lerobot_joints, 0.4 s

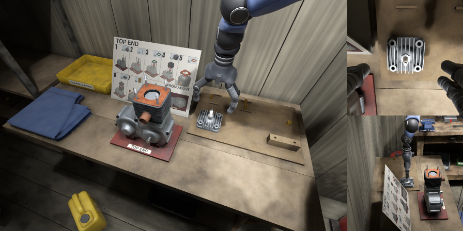R joints 128 18 -128 116 -53 22 -77, 664 -35 134, -1 1 -100, -17 -98 -1, 119, tips 0 -72 177, 15 71 178, -15 70 178. Torso joints 611. Base. Camera 134 13 606, 66 15 -74, 21 -98 0
{"j1.pos": 127.7, "j2.pos": 18.5, "j3.pos": -127.8, "j4.pos": 116.2, "j5.pos": -52.9, "j6.pos": 22.2, "j7.pos": -77.0, "grip.pos": 78, "thumb_x.pos": 0.0, "thumb_y.pos": -71.7, "thumb_z.pos": 176.9, "index_x.pos": 15.2, "index_y.pos": 70.7, "index_z.pos": 178.4, "middle_x.pos": -15.2, "middle_y.pos": 69.7, "middle_z.pos": 178.4, "t1.pos": 611.3, "forward.pos": 0.0, "left.pos": 0.0, "turn_left.pos": 0.0}

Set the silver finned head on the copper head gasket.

{"j1.pos": 125.2, "j2.pos": 19.5, "j3.pos": -126.4, "j4.pos": 116.3, "j5.pos": -54.7, "j6.pos": 19.7, "j7.pos": -80.2, "grip.pos": 79, "thumb_x.pos": 0.0, "thumb_y.pos": -72.5, "thumb_z.pos": 176.7, "index_x.pos": 15.2, "index_y.pos": 71.0, "index_z.pos": 178.3, "middle_x.pos": -15.2, "middle_y.pos": 69.4, "middle_z.pos": 178.4, "t1.pos": 611.2, "forward.pos": 0.0, "left.pos": 0.2, "turn_left.pos": 0.0}
